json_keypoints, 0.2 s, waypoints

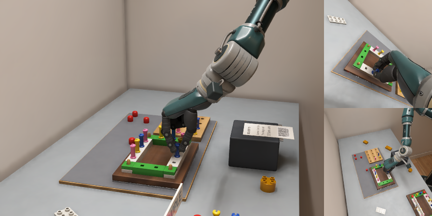R 273 -545 68, -1 -6 -100, 54 -84 4, 0, tips 14 39 125, 24 55 126, 6 52 126, -10 43 58, -21 41 52. Base. Camera 829 74 443, -60 -73 -33, -77 64 0
{"arm": {"points": [274.5, -538.2, 187.7, 267.5, -536.8, 67.5, 278.3, -553.6, 68.3], "thumb": [14.5, 38.7, 124.6], "index": [24.1, 54.8, 125.8], "middle": [5.8, 52.0, 125.7], "ring": [-10.1, 42.6, 57.8], "little": [-21.3, 40.8, 52.4]}, "base": [0.0, 0.0, 0.000]}

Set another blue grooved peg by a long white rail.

{"arm": {"points": [274.7, -538.2, 187.2, 266.7, -535.3, 66.9, 279.4, -555.0, 67.9], "thumb": [14.6, 37.6, 124.5], "index": [23.5, 56.2, 125.7], "middle": [5.8, 54.6, 125.7], "ring": [-10.2, 42.7, 57.8], "little": [-20.9, 41.0, 52.1]}}
